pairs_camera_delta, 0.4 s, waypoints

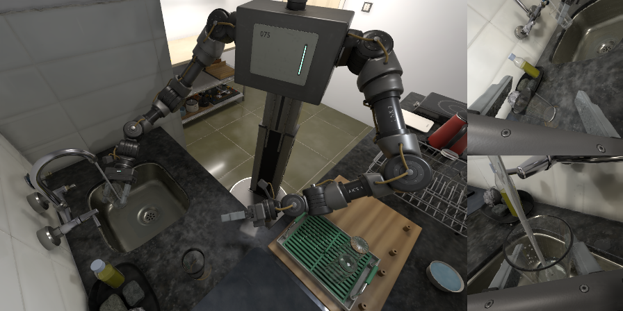R -449 168 790, -7 93 -37, -100 -7 3, 59. L -18 201 683, -97 21 11, 15 22 96, 90. Base. Camera 1637, 3 -70 -72

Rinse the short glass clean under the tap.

R: position x=+1 y=-2 z=+0 rotation rx=-0.1 ry=+0.0 rz=+0.0 grip=-10 | L: position x=-8 y=+2 z=+8 rotation rx=+0.7 ry=-1.5 rz=+1.2
